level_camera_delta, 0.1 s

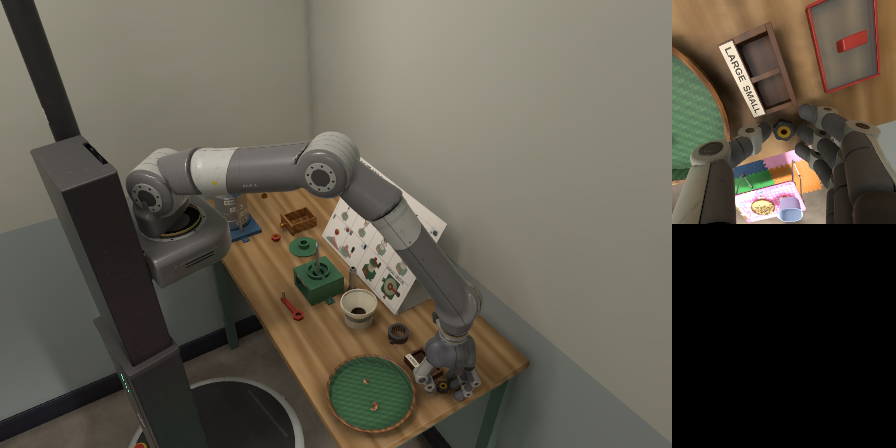R 244 1037 733, 0 100 0, 99 0 13, 33, tips 0 -29 176, 30 28 178, 0 27 178, -30 28 178. Camera 1863, -1 60 80, 100 1 0

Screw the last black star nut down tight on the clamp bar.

R500500500500500500493t500504499i500497500m500497500r500497500
